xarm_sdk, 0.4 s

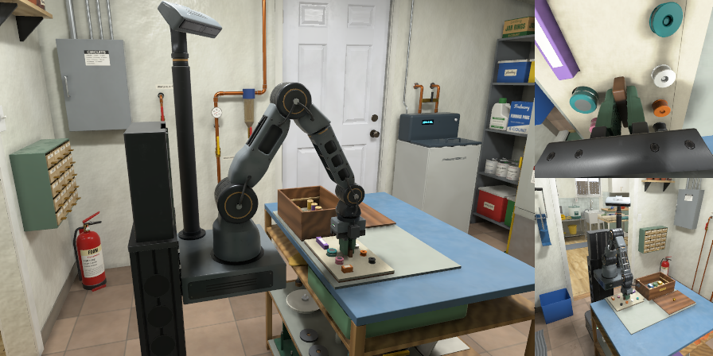R 411 -13 38, 0 0 -100, 100 0 0, 12. Base. Camera -107 -965 561, 25 93 -26, 96 -26 -1
arm.set_servo_cartesian([411.1, -13.3, 38.3, 179.7, 0.0, 90.1])
arm.set_gripper_position(107)
base.move(0.0, 0.0, 0.0)

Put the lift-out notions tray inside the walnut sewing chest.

arm.set_servo_cartesian([411.1, -13.3, 67.7, 179.6, 0.0, 90.1])
arm.set_gripper_position(0)
